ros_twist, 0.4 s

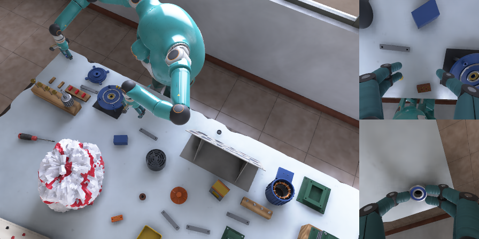R 527 -399 6, -1 0 -100, 25 -97 0, 26, tips 0 -24 129, 12 19 131, -12 18 131. L 319 264 151, 0 -1 -100, 56 -83 1, 69, tips 0 44 144, 12 -42 144, -12 -43 145. Base. Camera 489 1031 1529, -24 -39 -89, -89 46 4

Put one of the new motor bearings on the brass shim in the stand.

right_twist: {linear: {x: 0.001, y: 0.000, z: 0.083}, angular: {x: 0.00, y: 0.00, z: 0.03}}
right_gripper: {position: 0.011}
right_thumb: {thumb_x: 0.000, thumb_y: 0.000, thumb_z: 0.000}
right_index: {index_x: 0.000, index_y: 0.000, index_z: 0.000}
right_middle: {middle_x: 0.000, middle_y: 0.000, middle_z: 0.000}
left_twist: {linear: {x: 0.000, y: 0.000, z: 0.000}, angular: {x: 0.00, y: 0.00, z: 0.00}}
left_gripper: {position: 0.125}
left_thumb: {thumb_x: 0.000, thumb_y: 0.071, thumb_z: 0.002}
left_index: {index_x: 0.000, index_y: -0.061, index_z: 0.005}
left_middle: {middle_x: 0.000, middle_y: -0.070, middle_z: 0.002}
cmd_vel: {linear: {x: 0.000, y: 0.000}, angular: {z: 0.000}}
